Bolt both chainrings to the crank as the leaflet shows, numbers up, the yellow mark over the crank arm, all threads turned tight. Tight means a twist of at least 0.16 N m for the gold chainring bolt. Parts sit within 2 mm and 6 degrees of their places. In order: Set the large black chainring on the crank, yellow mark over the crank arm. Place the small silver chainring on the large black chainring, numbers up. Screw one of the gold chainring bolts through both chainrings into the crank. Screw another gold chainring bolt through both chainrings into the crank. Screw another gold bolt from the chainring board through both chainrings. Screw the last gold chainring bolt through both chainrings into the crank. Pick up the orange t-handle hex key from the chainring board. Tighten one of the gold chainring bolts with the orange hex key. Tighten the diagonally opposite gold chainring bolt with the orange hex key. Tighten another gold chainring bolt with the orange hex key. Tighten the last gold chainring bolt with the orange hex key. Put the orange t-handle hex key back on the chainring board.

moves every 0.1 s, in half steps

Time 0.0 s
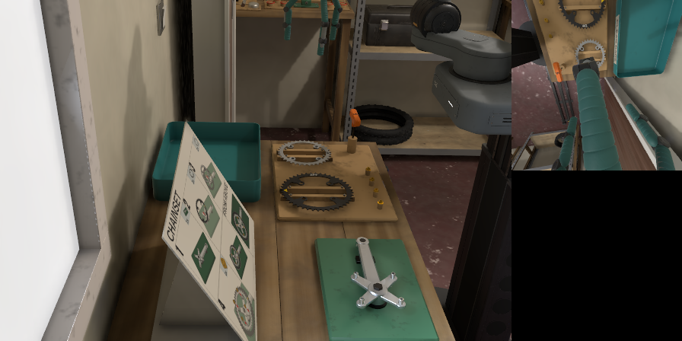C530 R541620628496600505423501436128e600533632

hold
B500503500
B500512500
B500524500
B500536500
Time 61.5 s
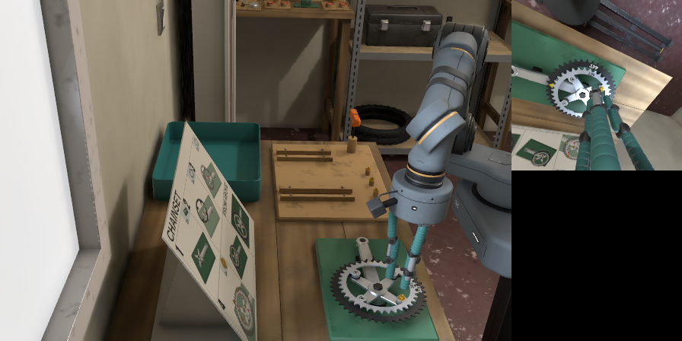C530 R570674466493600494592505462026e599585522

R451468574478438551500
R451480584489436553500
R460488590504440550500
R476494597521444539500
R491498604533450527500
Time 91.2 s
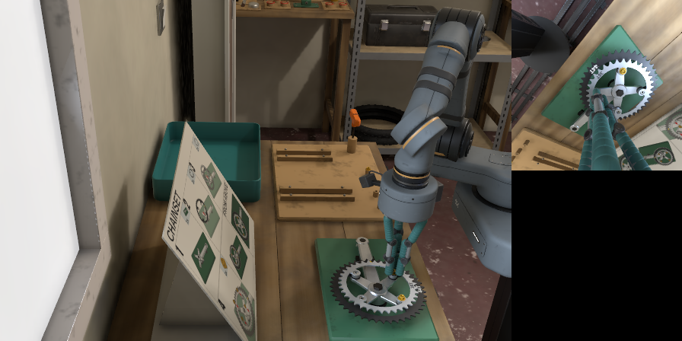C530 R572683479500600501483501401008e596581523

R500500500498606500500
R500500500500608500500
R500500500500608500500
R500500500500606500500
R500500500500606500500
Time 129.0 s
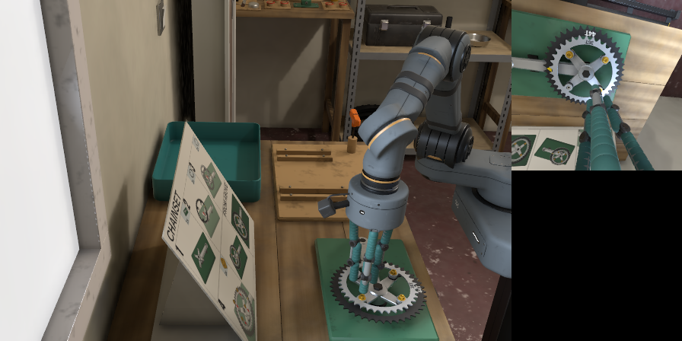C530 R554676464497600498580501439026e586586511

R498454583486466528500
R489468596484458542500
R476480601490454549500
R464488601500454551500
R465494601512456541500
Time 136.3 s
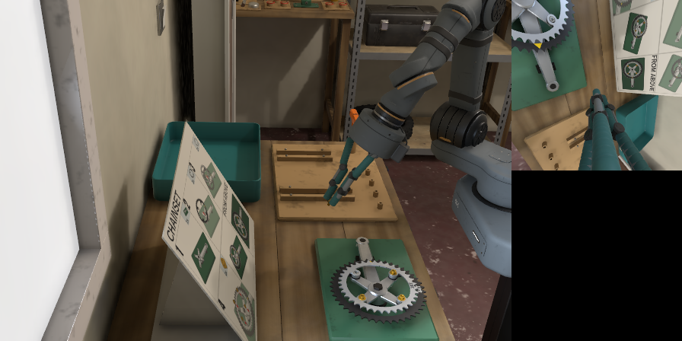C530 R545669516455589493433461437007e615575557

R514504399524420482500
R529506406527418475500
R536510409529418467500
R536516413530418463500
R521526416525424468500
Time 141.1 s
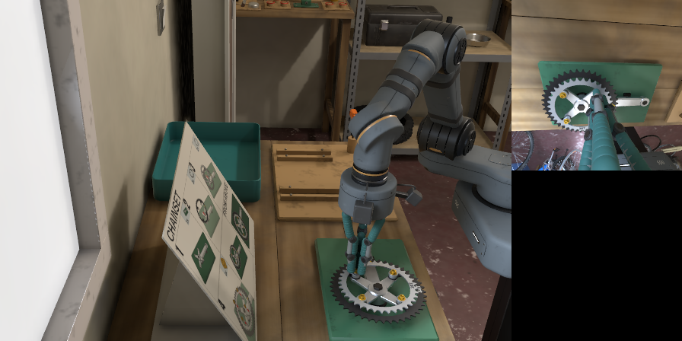C530 R553683479500600500437500578007e587586521

R500500500498604498500
R500500500500604498500
R500500500500604500500e502508502
R500500500500606500500
R500500500500604500500
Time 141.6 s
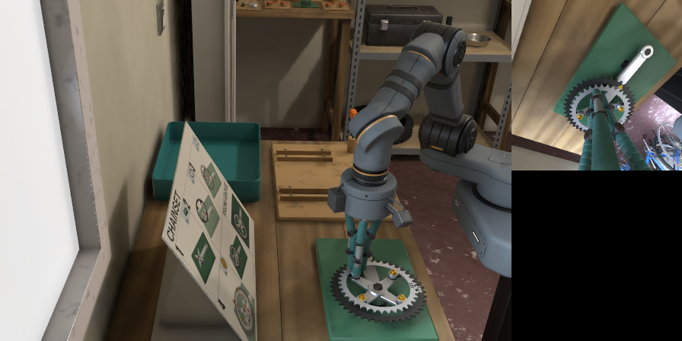C530 R553683479500600500531500595007e587587521

R500500500500604500500
R500500500500604500500
R500500500500604500500
R500500500500604500500
R500500500498606500500
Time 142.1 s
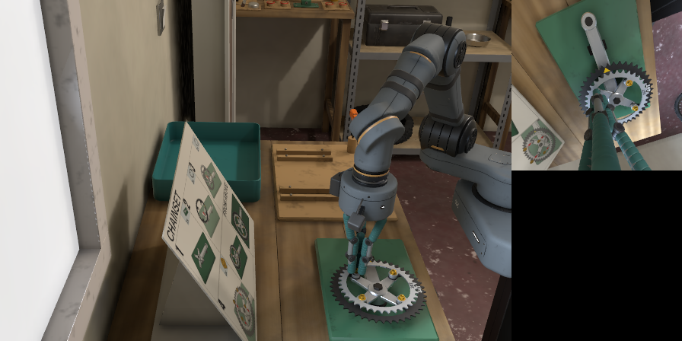C530 R553683479499600501596500527007e587588521

R500500500498606500500
R500500500500604500500e500510502
R500500500500602498500
R500500500498596500500
R500500500500578500510
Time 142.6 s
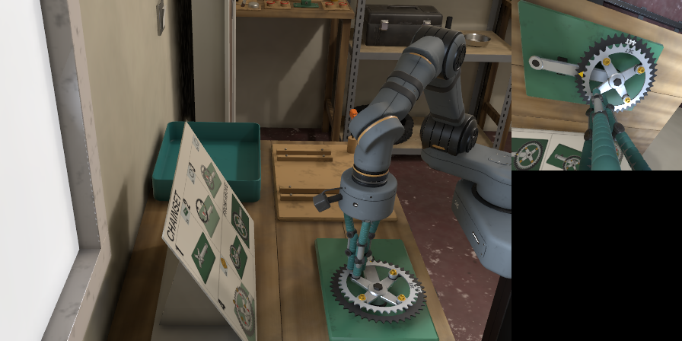C530 R553683479499600500579501439007e588589522

R500500500500514500509
R500500500500448500500
R500500500500410500500
R500500500500398500500
R500500500500394500500
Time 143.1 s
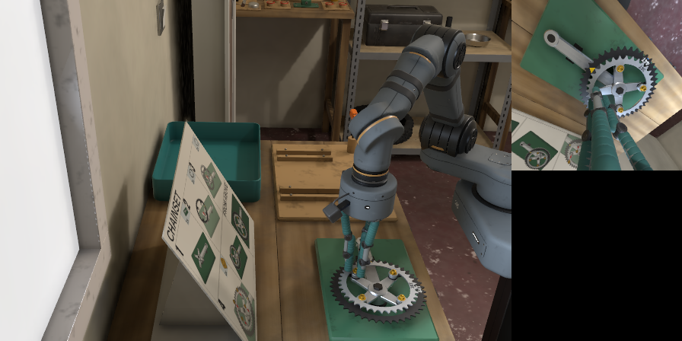C530 R553683479500600500600500494016e587588522

R500500500500394500500
R500500500500394500500
R500500500500394502500
R500500500500394502500
R500500500502394500500
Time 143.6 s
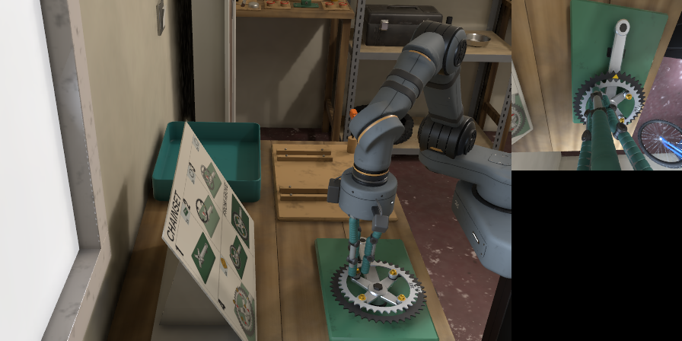C530 R553683479499600500559501581016e587587521

R498500500502392500500
R500500500500392500500
R500500500500394500500
R500500500500394500500
R500500500500394500500
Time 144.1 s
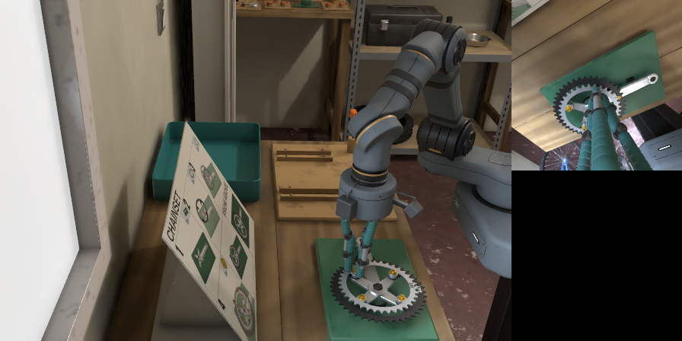C530 R553683479500600500463500593016e587586521

R500500500500394500500
R500500500500392500500e500502502
R500500500500394502500
R502500500500394502500
R500500500502394500500
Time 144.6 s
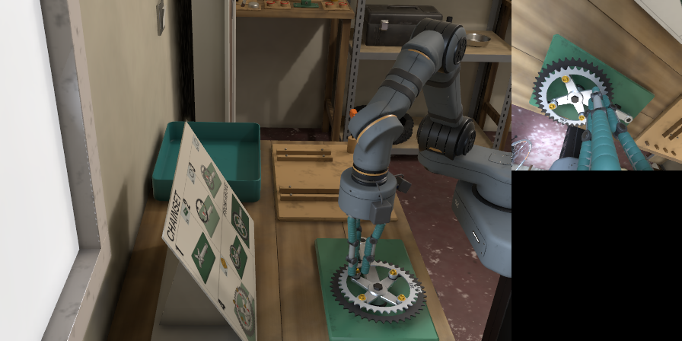C530 R554683479500600500402500518016e587586521

R498500500502394500500
R500500500500394500500
R502500500500392500500
R500500500500392500500
R498500500500394500500
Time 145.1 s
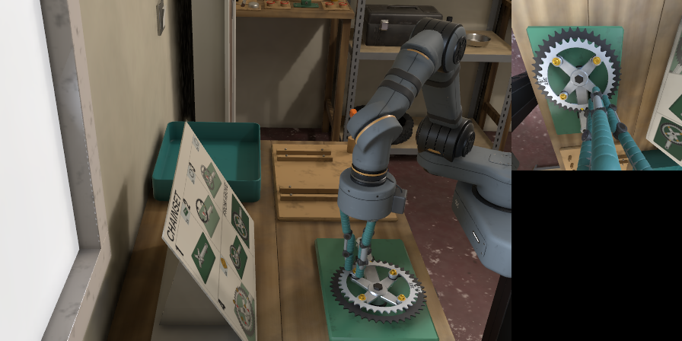C530 R553683479501600500432501426016e586585520

R500500500500394502500
R500500500502394502500
R500500500502396502500
R500500500500402500500e500504502
R500500500500416500500
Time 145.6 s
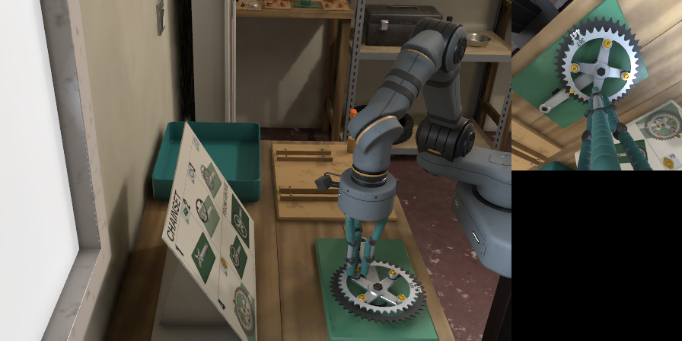C530 R553683479500600500521500402017e586585520

R500500502500450500500
hold
R500500498500498500500
hold
R500500500500506500484
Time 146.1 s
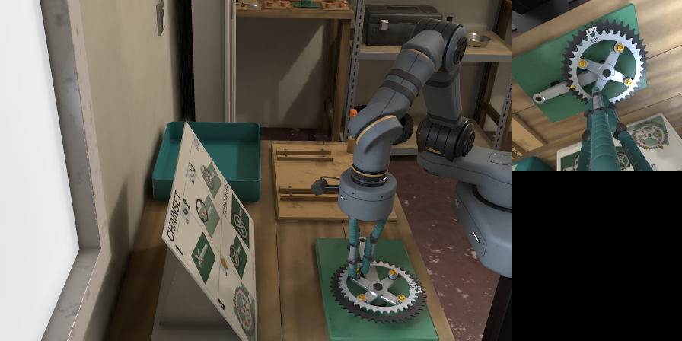C530 R553683479500600500535500406017e586585520

R500500500500536500500
R500500500500570500500
R500500500500592500500
R500500500500602500500
R500500500500606500500
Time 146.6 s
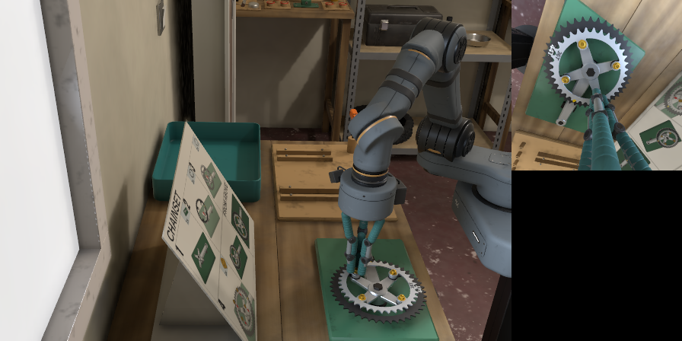C530 R553683479500600501462500408009e587585520

R500500500500606498500
R500500500498606498500e499508506
R500500500498606500500
R500500500500606500500
R500500500500608498500
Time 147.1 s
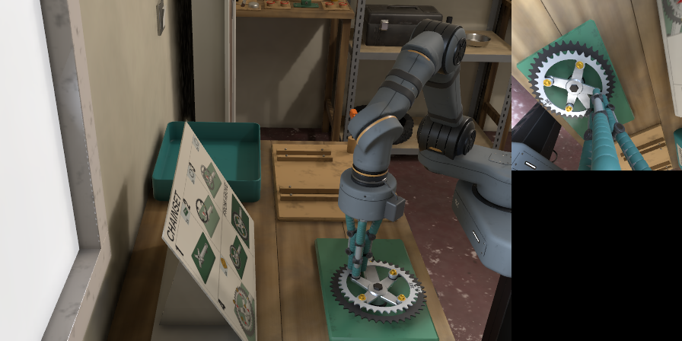C530 R553683479500600500401500483008e587586521

R500500500500606500500
R500500500498606500500
R500500500498606500500
R500500500500606500500
R500500500500606500500
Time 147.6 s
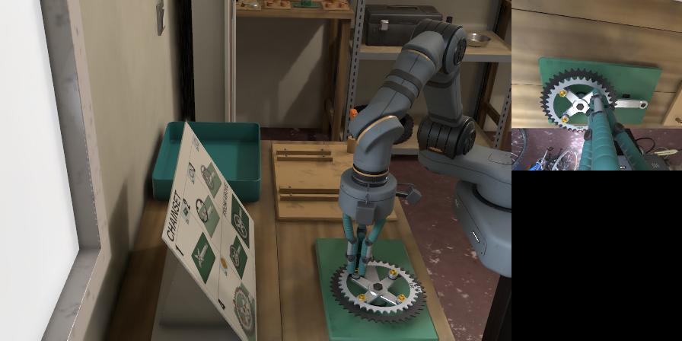C530 R553683479500600500433500574008e587586521

R500500500500606500500
R500500500498606500500e501508504
R500500500498608500500
R500500500498606500500
R500500500500606498500
